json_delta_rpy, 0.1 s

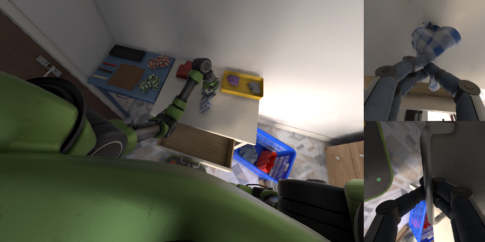R 156 -27 679, 62 0 -79, 79 1 62, 0, tips 0 2 142, 12 2 146, -12 3 145. L 582 6 943, 0 0 -100, 6 -100 0, 0, tips 0 9 145, 12 -3 146, -12 0 147. Base. Camera 90 18 1610, 37 12 -92, 31 -95 0

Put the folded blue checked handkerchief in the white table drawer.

{"left": {"position": {"x": -3.4, "y": -0.9, "z": 0.5}}}
